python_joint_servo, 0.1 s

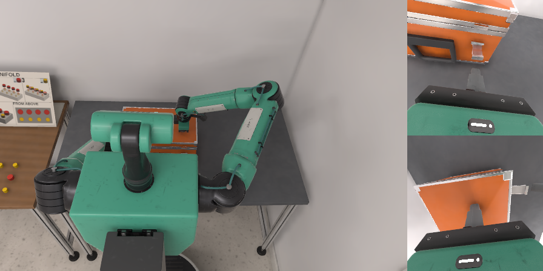R joints 104 28 -124 105 -98 57 -12, 589 -118 208, 21 1 -98, -98 -2 -21, 0. L joints 59 -2 -112 106 6 -103 112, 424 -126 106, 79 -4 -61, -6 -100 -1, 0. Torso joints 816. Base. Camera -373 -113 1329, 64 -7 -77, -2 -100 8
right.servo_j([1.814, 0.484, -2.162, 1.837, -1.710, 0.999, -0.210])
right.gripper.move(0.000)
left.servo_j([1.032, -0.042, -1.963, 1.845, 0.110, -1.796, 1.955])
left.gripper.move(0.000)
torso.move(0.816)
base.move(0.000, 0.000, 0.000)

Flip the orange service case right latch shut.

right.servo_j([1.808, 0.482, -2.165, 1.831, -1.717, 0.996, -0.208])
left.servo_j([1.035, -0.036, -1.954, 1.836, 0.114, -1.784, 1.948])
